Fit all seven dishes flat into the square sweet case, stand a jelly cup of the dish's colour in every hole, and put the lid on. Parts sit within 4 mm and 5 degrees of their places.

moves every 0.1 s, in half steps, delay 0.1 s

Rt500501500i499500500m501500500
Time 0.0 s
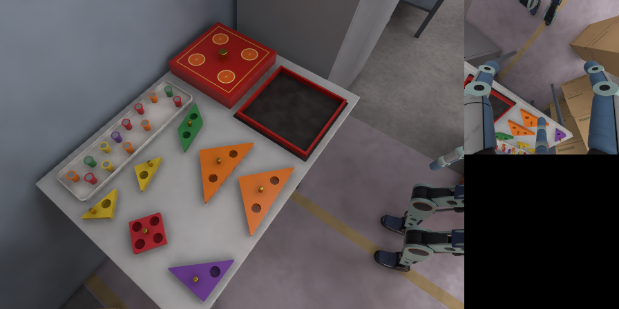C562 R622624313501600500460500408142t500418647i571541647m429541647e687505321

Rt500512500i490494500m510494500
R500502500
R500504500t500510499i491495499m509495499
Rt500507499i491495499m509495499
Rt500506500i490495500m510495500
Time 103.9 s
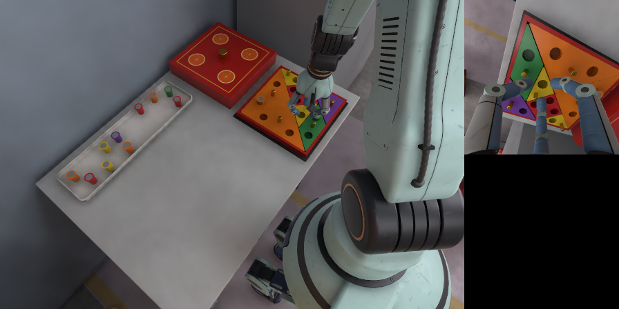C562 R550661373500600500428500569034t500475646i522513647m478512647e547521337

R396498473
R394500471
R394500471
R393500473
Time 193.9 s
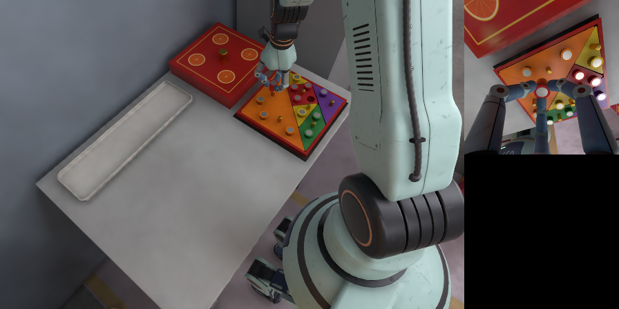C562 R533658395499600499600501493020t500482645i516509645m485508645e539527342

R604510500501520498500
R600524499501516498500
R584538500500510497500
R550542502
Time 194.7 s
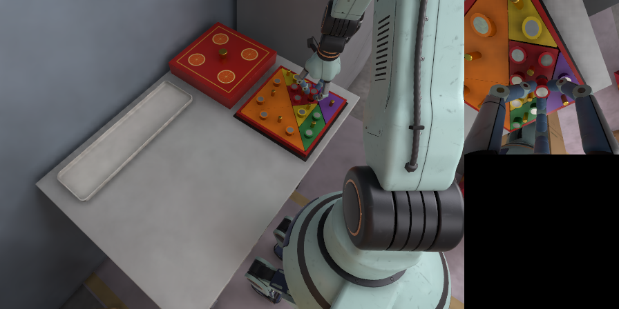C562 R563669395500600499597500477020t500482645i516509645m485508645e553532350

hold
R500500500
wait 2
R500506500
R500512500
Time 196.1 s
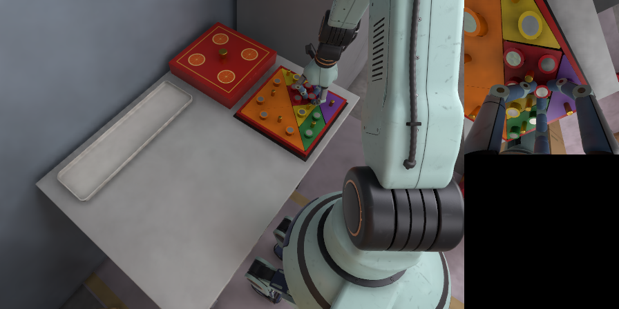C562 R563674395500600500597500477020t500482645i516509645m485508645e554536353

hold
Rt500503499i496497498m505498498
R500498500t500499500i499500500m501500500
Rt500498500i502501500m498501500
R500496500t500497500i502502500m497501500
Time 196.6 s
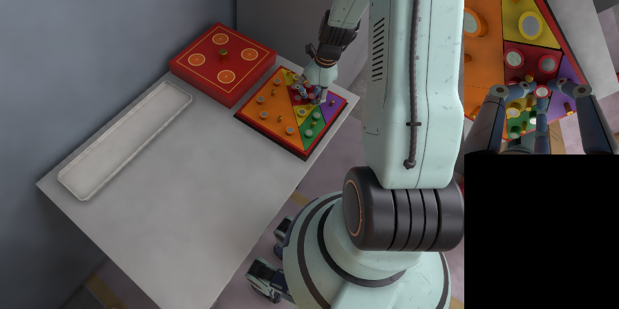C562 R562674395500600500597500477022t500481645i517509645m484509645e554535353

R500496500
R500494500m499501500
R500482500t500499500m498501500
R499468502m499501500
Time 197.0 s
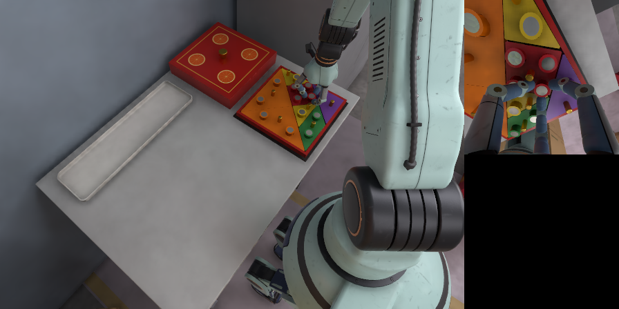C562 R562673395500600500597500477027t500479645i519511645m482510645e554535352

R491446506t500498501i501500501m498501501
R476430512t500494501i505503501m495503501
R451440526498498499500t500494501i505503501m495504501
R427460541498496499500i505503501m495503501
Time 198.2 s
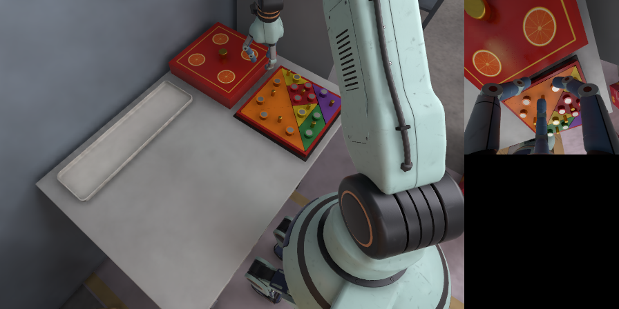C562 R521656419500600500599500486042t500471646i525514647m475514647e535538352

R413502550499492502500
R413502550502494501500
R414504549502494501500
R422508545502494501500
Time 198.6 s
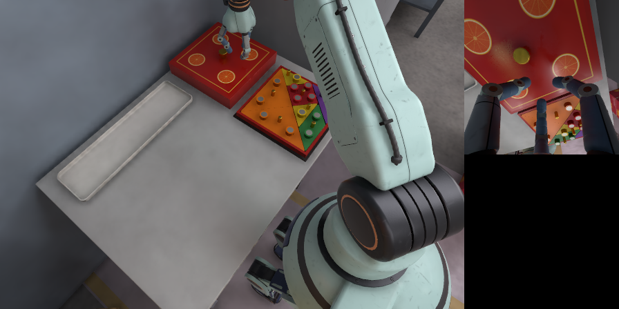C562 R502657431500600499600500492042t500471646i525514647m475514647e527551357

R446514532
R467514521
R486508509
R496502502
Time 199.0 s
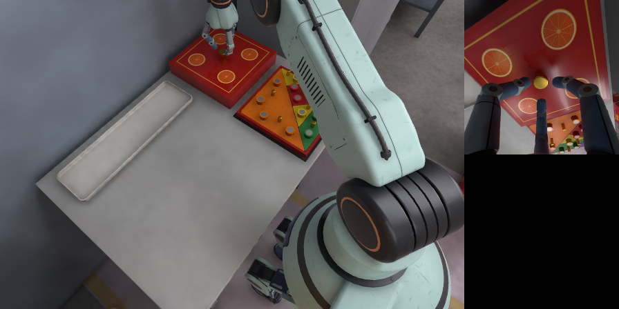C562 R492659437500600499600500494042t500471646i525514647m475514647e521565362

hold
hold
hold
R500510500
R499522502i499499500m501499500
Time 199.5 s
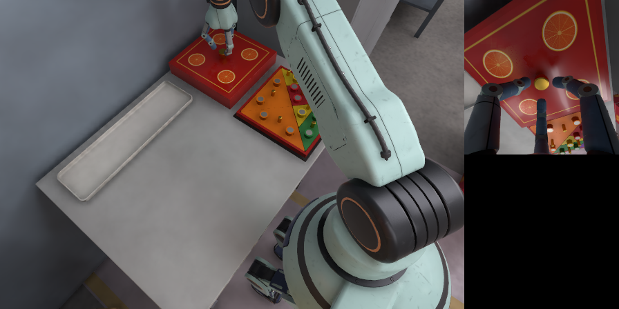C562 R491659437500600500600500494042t500471646i525514647m475514647e521565362

R499534502t500504499i494497498m506497498
R499538502t500504500i496498500m505498500
R500530500t500511500i490494500m510495500
R500518500t500506500i496498500m503498500
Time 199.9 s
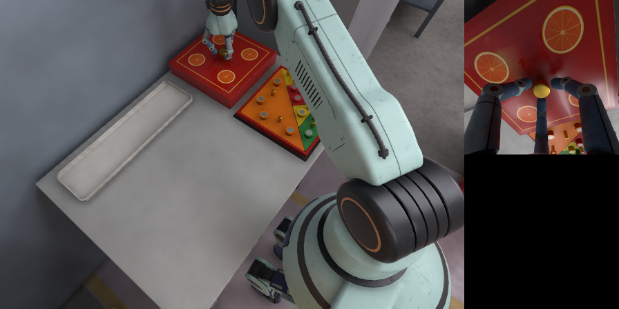C562 R491666437500600499600500494034t500474646i521512646m479512646e521569363

Rt500506497i491494495m509494495
Rt500511493i483490489m518489489
Rt500518490i476486484m525486484
Rt500518490i476487484m525486484
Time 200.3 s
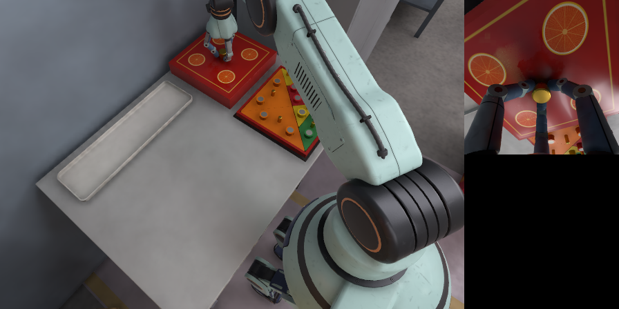C562 R491668437500600499600500494023t500480645i517509645m483510645e521571363

Rt500518491i477487485
R500498500m524487485
R500484500
R500466500
R501438498
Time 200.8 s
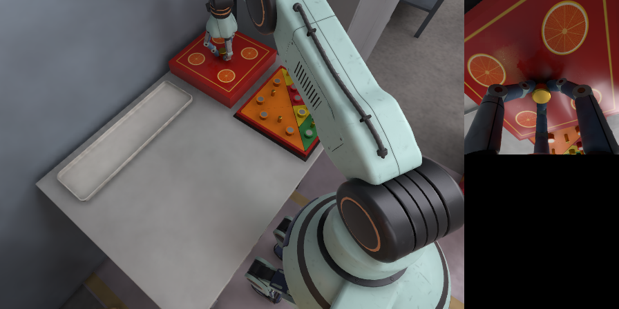C562 R491666437500600500600500494022t500481644i516509644m484510645e521570363

R509418492
R532420474
R557440453
R571466438
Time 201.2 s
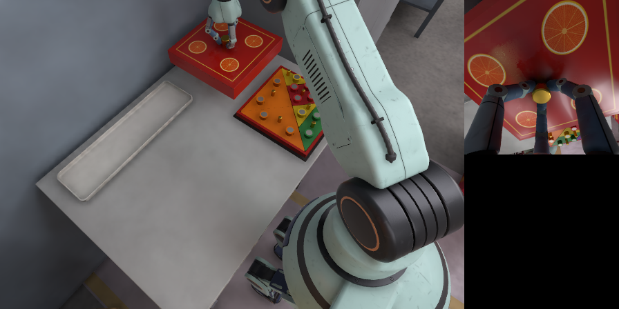C562 R496651433500600500600500494022t500481644i516509644m484510645e523557359

R576482434
R577492433
R578496431
R578498431
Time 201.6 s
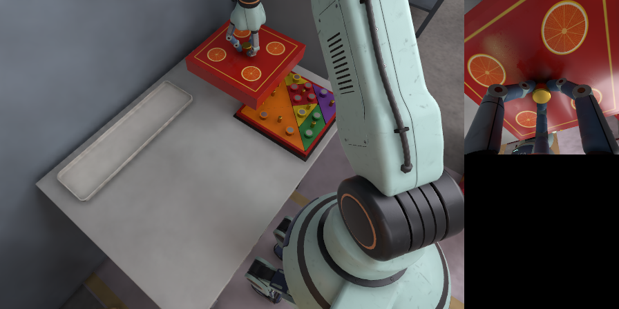C562 R512648419499600500600501494022t500481644i516509644m484510645e530538350

R579498434
R579498434i476488485m523486485
R577498433
R577504433
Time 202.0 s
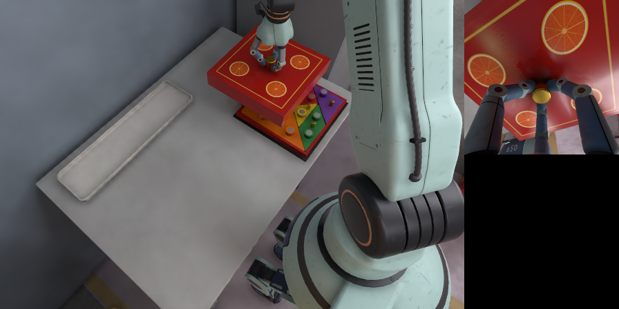C562 R530648404499600500600501494022t500481644i516509644m484509645e538527342

R575512436
R566528444
R553544455
R528544476
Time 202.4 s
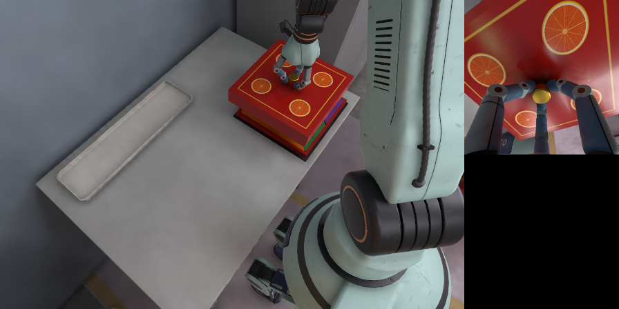C562 R545653391499600500600501494022t500481644i516509644m484509645e544521337

R509534492
R501518498
hold
hold
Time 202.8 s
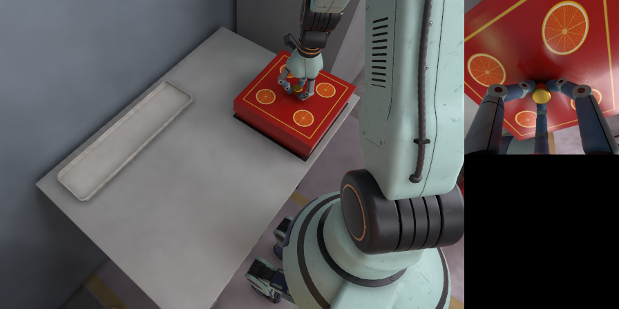C562 R547659388500600500600500494022t500481644i516509644m484509645e545524340

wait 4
R500500500
R500506500
R500508500497502500500
R500508500
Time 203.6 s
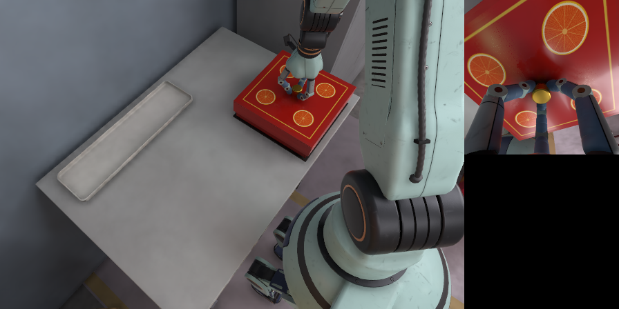C562 R547660389500600500600500494022t500481644i516509644m484509645e545524341

R500508500500500500500
R500510500
R500510500
R500508500
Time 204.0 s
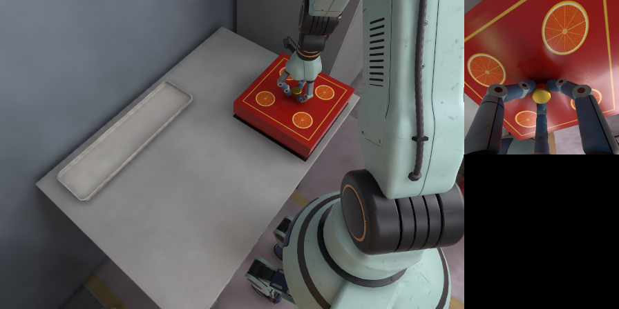C562 R547662389500600499600500493022t500481644i516509644m484509645e545526343

R500508500
R500510500
R500510500
R500508500
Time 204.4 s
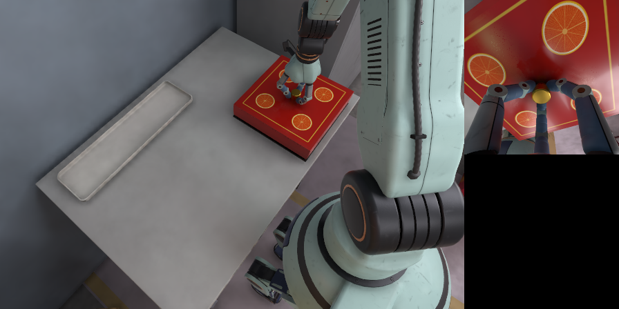C562 R547665389500600499600500493022t500481644i516509644m484509645e545528344

R500508500
R500506500
R500498500
hold
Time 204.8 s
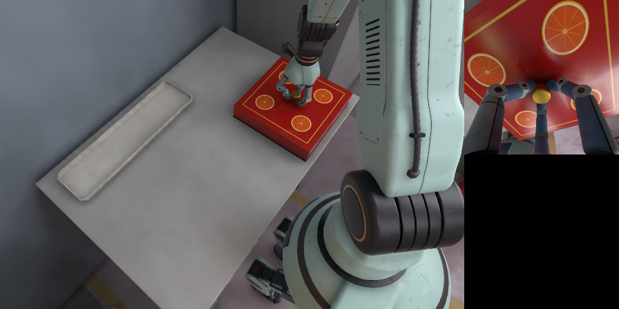C562 R547666389500600499600500493021t500481644i516509644m484509644e545528345

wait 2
Ri477489485m522485485
hold
R501500498t500514493i482491490m517489490
Rt500505498i493497497m506496497
R501498498t500499500i501501500m499501500
R501496498t500497500i503502500m497502500
Rt500496500i504502500m497502500
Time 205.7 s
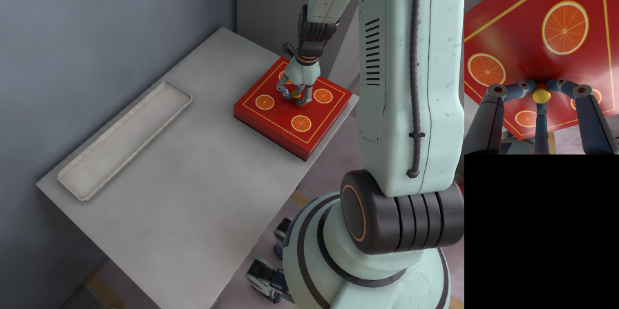C562 R547666389500600499600500493024t500479645i517509645m483510645e545528345

R500496500
R500494500t500495500i505503500m495503500
R500486500t500482501i516510501m484509501
R500472500i516510502m484509502
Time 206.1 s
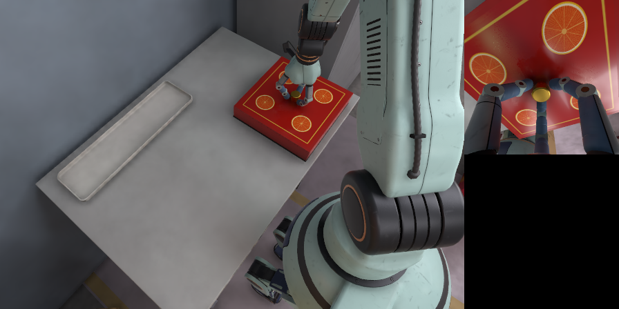C562 R547665389500600499600500493033t500475645i521511645m479512645e545528345

R500448497t500487501i513508501m487507501
R500426493
R502416477501500498500t500497501m497502500
R504418461
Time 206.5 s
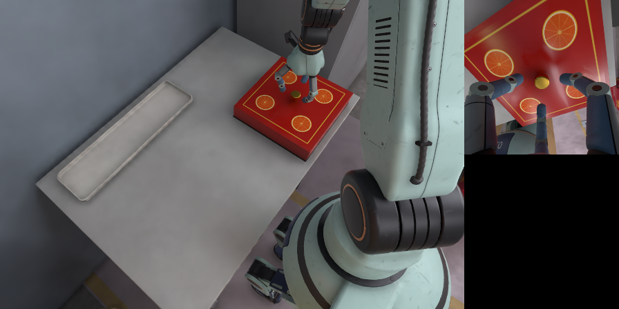C562 R547654388500600499600500493069t500458646i537521646m463521646e546521337

R505428449500500500500
R506440445
R504460454
R503476470
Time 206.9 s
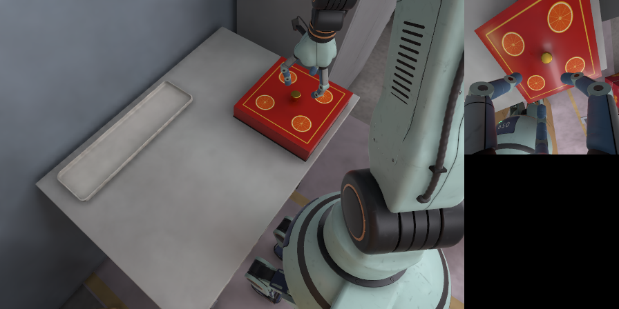C562 R548638378500600500600500493072t500456647i538522646m462522646e547511320

R501490486
hold
hold
hold
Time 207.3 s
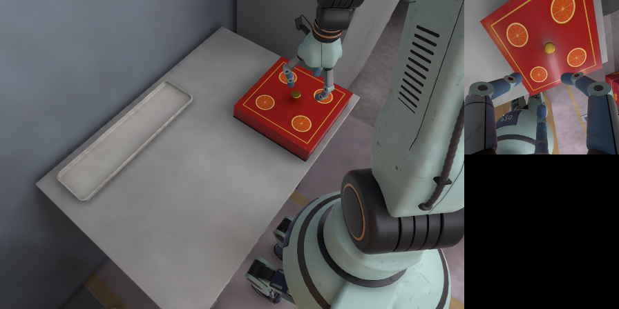C562 R549635374500600500600500493072t500456647i538522646m462522646e547508315

hold
hold
hold
hold
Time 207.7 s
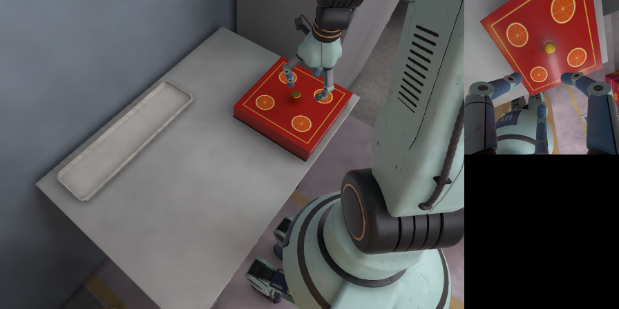C562 R549635374500600500600500493072t500456647i538522646m462522646e547508315

hold
hold
hold
hold
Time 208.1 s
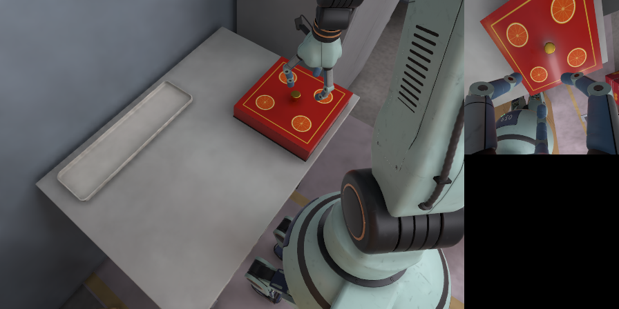C562 R549635374500600500600500493072t500456647i538522646m462522646e547508315

done
